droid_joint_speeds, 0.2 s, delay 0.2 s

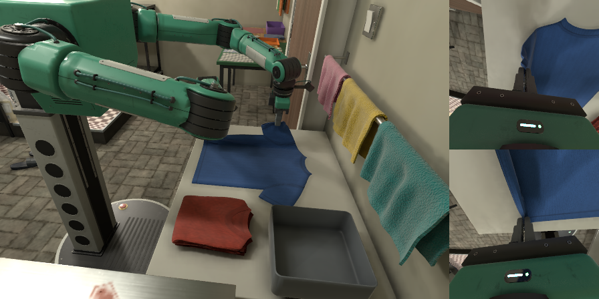R joints 80 8 -104 107 -106 69 -77, 408 108 47, -1 16 -99, 0 -99 -16, 4. L joints 83 24 -93 80 79 -91 57, 665 135 112, 1 17 -99, 0 -99 -17, 3. Torso joints 629. Base. Camera 547 -779 571, -7 83 -55, 99 10 3

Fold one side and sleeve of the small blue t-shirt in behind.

[-0.05, 0.19, 0.02, 0.13, -0.07, -0.16, -0.05, 1.00, 0.02, -0.33, -0.03, -0.21, -0.05, -0.15, 0.11, 0.95, 0.000, 0.000, 0.000, 0.00]
